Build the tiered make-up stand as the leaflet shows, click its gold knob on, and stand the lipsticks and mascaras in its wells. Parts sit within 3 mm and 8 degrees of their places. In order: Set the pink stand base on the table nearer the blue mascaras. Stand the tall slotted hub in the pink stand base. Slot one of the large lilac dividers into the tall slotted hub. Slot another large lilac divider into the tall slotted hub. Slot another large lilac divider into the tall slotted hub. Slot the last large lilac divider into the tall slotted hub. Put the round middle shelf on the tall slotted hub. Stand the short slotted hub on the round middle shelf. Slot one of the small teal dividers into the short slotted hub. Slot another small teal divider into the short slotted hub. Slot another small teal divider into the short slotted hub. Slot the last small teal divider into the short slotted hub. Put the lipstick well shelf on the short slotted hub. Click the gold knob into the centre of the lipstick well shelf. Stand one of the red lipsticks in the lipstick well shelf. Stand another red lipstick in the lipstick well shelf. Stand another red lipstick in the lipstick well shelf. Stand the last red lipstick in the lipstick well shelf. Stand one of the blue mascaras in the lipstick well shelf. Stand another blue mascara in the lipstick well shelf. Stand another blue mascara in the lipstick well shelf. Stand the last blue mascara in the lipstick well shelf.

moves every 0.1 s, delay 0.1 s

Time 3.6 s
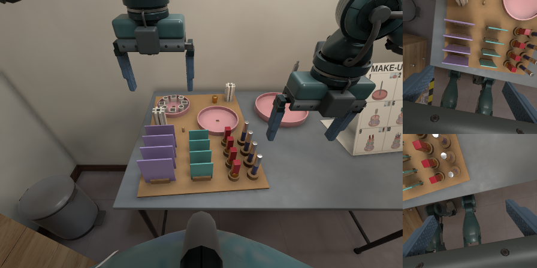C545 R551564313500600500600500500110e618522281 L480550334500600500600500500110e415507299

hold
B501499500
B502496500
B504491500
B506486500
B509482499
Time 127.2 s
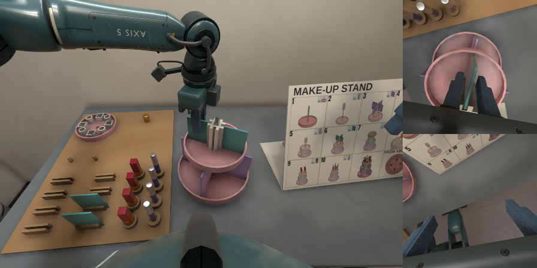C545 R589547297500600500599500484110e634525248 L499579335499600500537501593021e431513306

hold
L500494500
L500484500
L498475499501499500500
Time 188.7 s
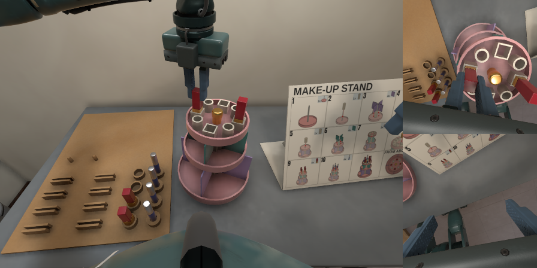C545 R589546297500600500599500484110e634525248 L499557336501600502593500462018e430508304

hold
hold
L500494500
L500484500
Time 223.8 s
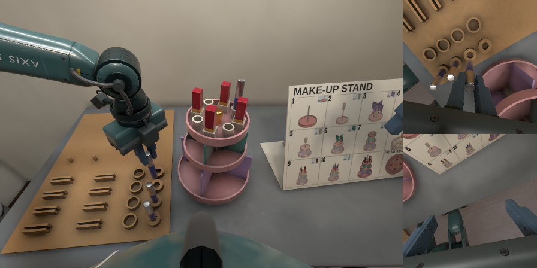C545 R589546297500600500599500484110e634525248 L470585315500600500564500577015e403505291

L520461483500499500500
L525464478
L530467475
L534470472499499500500e527477497
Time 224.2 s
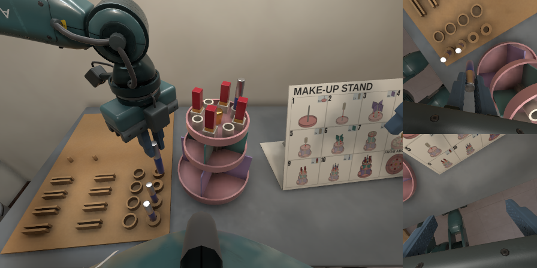C545 R589546297500600500599500484110e634525248 L479569307499600500563500577015e407497289

L537471473e531476497
L539469481500498500500
L539468492
L538468509
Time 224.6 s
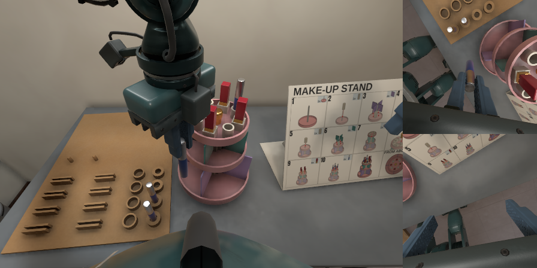C545 R589546297500600500599500484110e634525248 L495556298499600500562501579015e420487288

L535471524499499499500
L530474534499498499500
L526476539e532502506
L521481536501499500500e529502504
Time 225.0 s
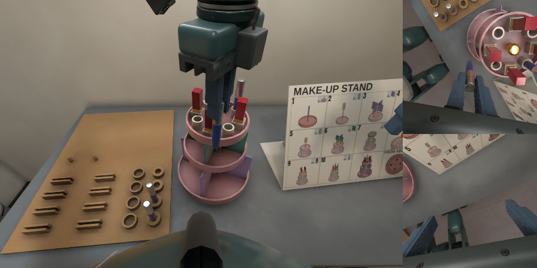C545 R589547297500600500599499484110e634525248 L509543308499600499560501580015e435485290

L516487530
L510498519
L505507510
hold
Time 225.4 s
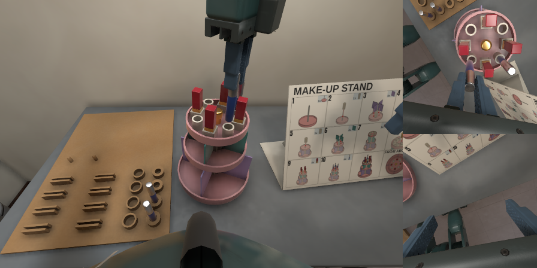C545 R589546297500600500599500484110e634525248 L515540319499600499560501580015e445487292

hold
L500500500
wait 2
L500504500
L500508500
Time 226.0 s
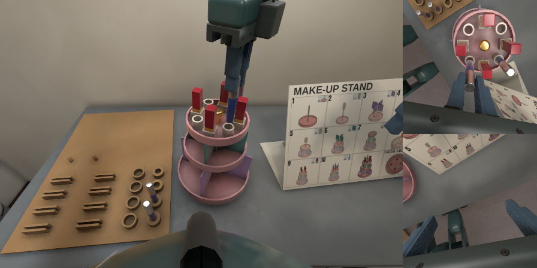C545 R589546297500600500599500484110e634525248 L515541320499600500560501580015e445488293

L499509500
L499507500
L500505500
L500505500
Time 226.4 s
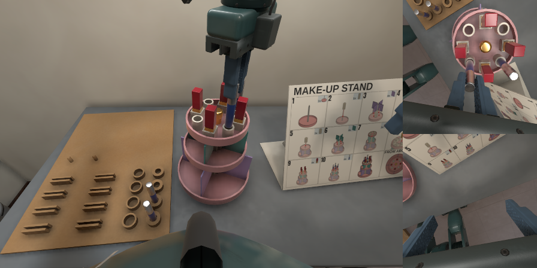C545 R589546297500600500599500484110e634525248 L515544320499600500560501580015e445489294

L500507500
L500508500
L500510500
L500512500
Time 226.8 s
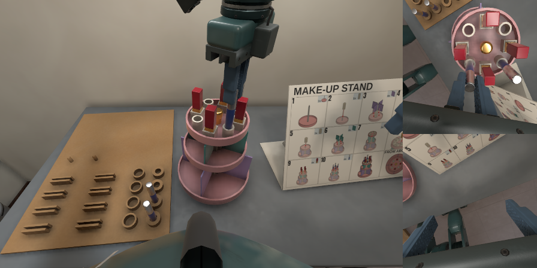C545 R589546297500600500599500484110e634525248 L515547320499600500560501580015e444489294

L500511500
L500507500
L500503500
hold
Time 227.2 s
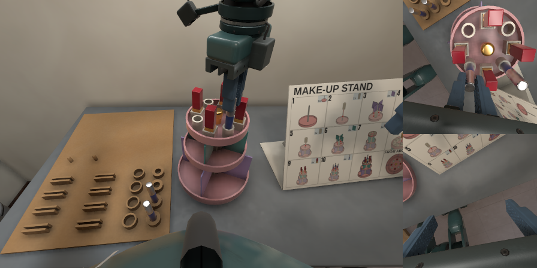C545 R589546297500600500599500484110e634525248 L515551320499600500560501580015e444491296

hold
hold
hold
L500501500500500500517
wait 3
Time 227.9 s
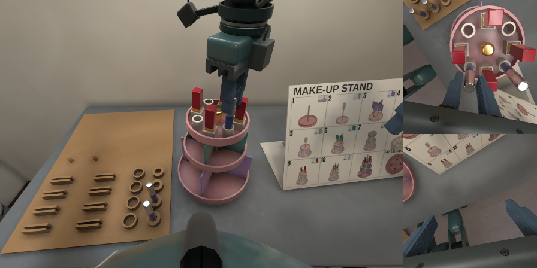C545 R589546297500600500599500484110e634525248 L515551320499600500560501580027e444491296

L500494500
L500484500
L497477499e498490492
L491475497
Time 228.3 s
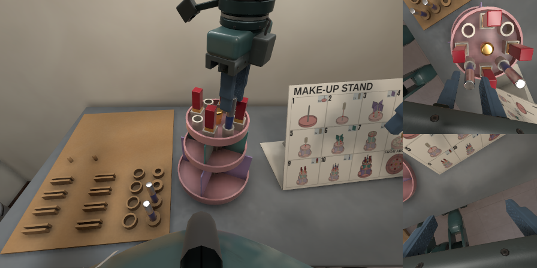C545 R589546297500600500599500484110e634525248 L515548320499600500560501580032e444490295

L480483493500501500500
L467498489
L456511486500501500500
L451516485500502500500e450502489
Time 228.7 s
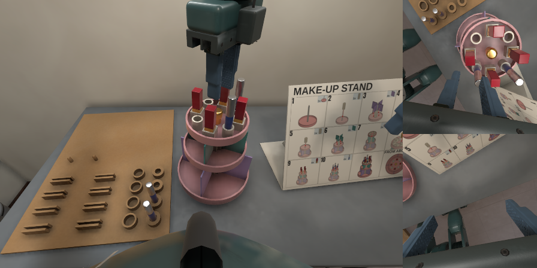C545 R589546297500600500599500484110e634525248 L507542317500600500560500580032e436487292

L451517484e452504487
L452518484500502501500e453508486
L455521485e457512487
L460526487e462514488
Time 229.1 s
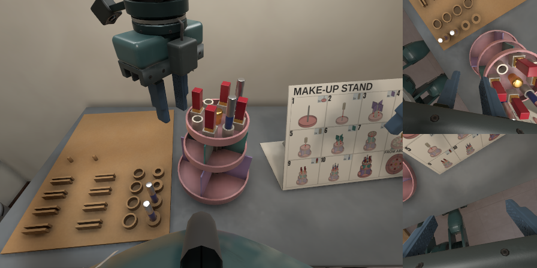C545 R589546297500600500599500484110e634525248 L486549310500600500562500578032e415489287

L467531489499501500500e469516492
L476535492e478516497
L484538495500501501500e486515501
L490538497e494514505
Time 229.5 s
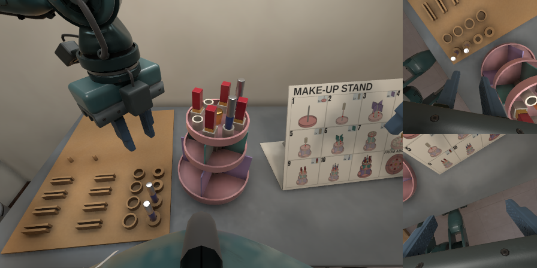C545 R589546297500600500599500484110e634525248 L473560306500600500564500577032e401496283

L495537499e498513509
L498535500e502512511
L500535500e504512512
L501535500e505513512
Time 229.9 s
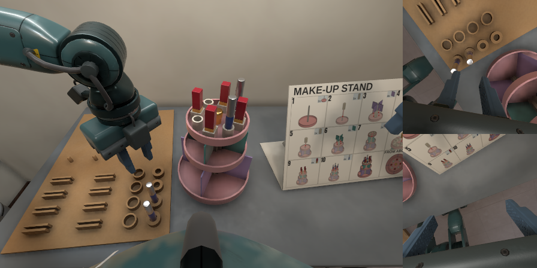C545 R589546297500600500599500484110e634525248 L469576304499600500564501577032e400501286

L500531500e504512511
L500524500e503511509
L500515500e502506505
L500507500e501502502
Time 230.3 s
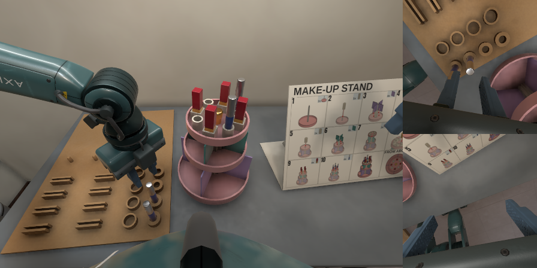C545 R589546297500600500599500484110e634525248 L469591304499600500564501577032e402507291

hold
hold
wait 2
L500506500
L500513500
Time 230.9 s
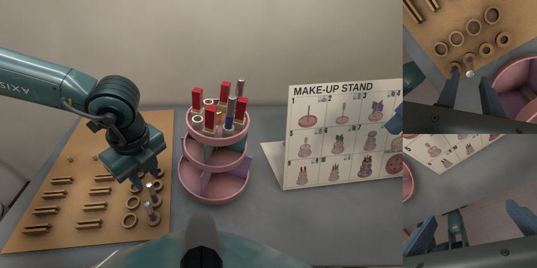C545 R589546297500600500599500484110e634525248 L469593304499600500564501577032e402507292

L500519500
L500520501
L500517500
L500512500
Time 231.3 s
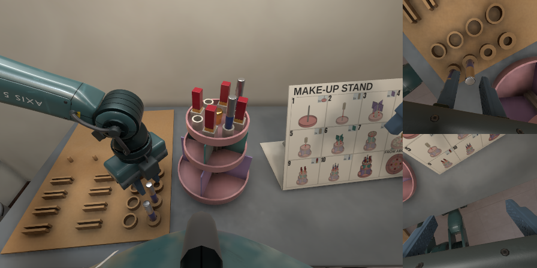C545 R589546297500600500599500484110e634525248 L469599304499600500564501577032e403511294

L500506500
hold
hold
L500500500500500500468
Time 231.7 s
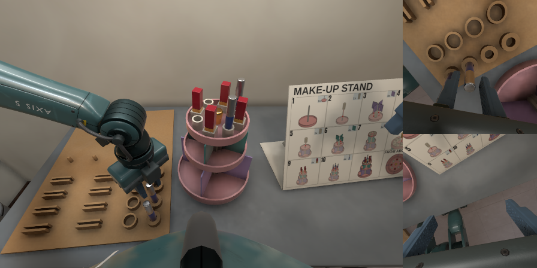C545 R589546297500600500599500484110e634525248 L469603304499600500564501577032e404512296

hold
hold
hold
hold
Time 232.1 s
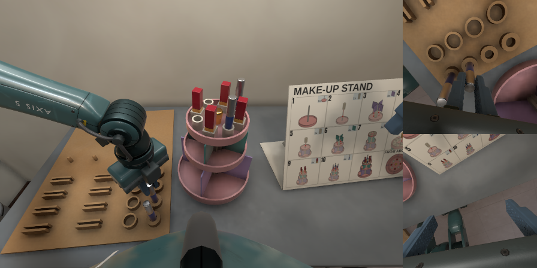C545 R589546297500600500599500484110e634525248 L469603304499600500564501577016e404512296

hold
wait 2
L500489500
L500478500e497487492
L500468499e495482488
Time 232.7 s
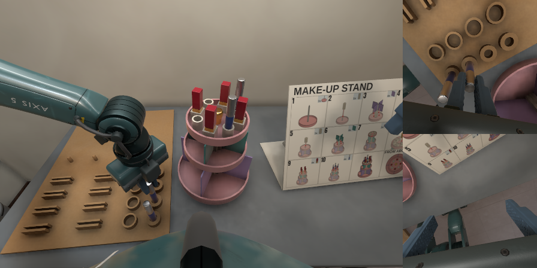C545 R589546297500600500599500484110e634525248 L469600304499600500564501577015e404512295

L500464499e494483487
L500461500e493484486
L500461501e495485486
L502461502e497485487
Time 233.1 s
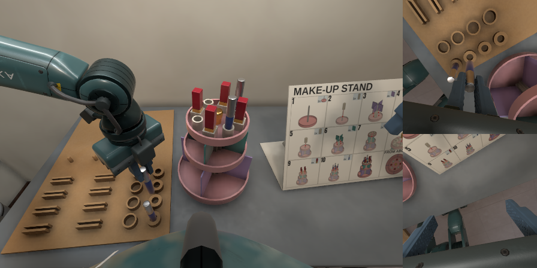C545 R589546297500600500599500484110e634525248 L469585304499600500564500577015e401505289

L503460502e499486489
L505458505e502485491
L507458508e506485494
L511457512e511485497
